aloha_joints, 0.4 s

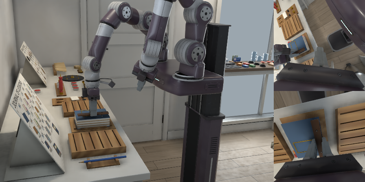R joints -29 47 17 87 1 30 29, 440 26 945, -1 0 -100, 1 100 0, 21. L joints 8 -9 38 138 66 35 -20, 242 98 1072, 3 -53 -85, -77 54 -36, 0. Torso joints 817. Base. Camera 645 1284 1426, -30 -91 -28, -95 30 3
[0.142, -0.165, 0.670, 2.408, 1.144, 0.612, -0.342, 0.00, -0.510, 0.818, 0.292, 1.519, 0.015, 0.519, 0.511, 0.22, 0.817, 0.000, 0.000, 0.000]

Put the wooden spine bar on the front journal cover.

[0.143, -0.166, 0.672, 2.408, 1.146, 0.613, -0.344, 0.00, -0.510, 0.827, 0.295, 1.514, 0.015, 0.511, 0.511, 0.08, 0.817, 0.000, 0.000, 0.000]
